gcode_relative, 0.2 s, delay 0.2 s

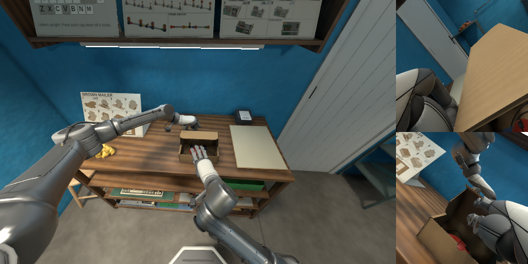R 462 -2 948, 40 12 -91, 87 26 42, 39, tips 30 104 101, 29 155 104, 4 165 110, -19 156 105. L 714 18 953, 7 -33 -94, -19 92 -34, 0, tips 22 -47 87, 19 -51 134, 7 -47 81, -11 -43 72. Base. Head 1 43. Camera 138 0 1505, 73 1 -69, 1 -100 0

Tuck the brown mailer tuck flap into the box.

T1 G91 G1 X0.0 Y0.0 Z0.0 A0.0 B0.0 C0.0 S38.9
T2 G91 G1 X-4.1 Y0.2 Z-3.6
